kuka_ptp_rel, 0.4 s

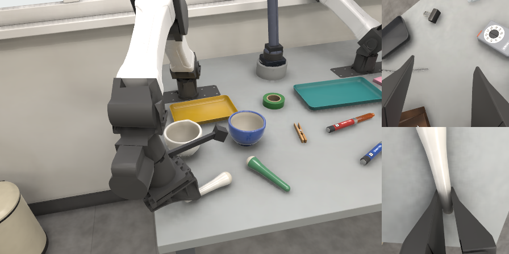R joints -17 43 74 66 77 51, 471 -353 815, 3 23 -97, 93 34 11, 15. L joints -25 -61 157 37 70 118, 293 305 927, 76 -2 -65, -47 -71 -53, 75. Camera 870 -401 1289, -79 10 -60, 17 98 -6

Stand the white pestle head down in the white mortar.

R: PTP_REL {A1 0.98, A2 -9.99, A3 5.05, A4 -0.65, A5 4.72, A6 -2.78}
R: GRIP(4.7)
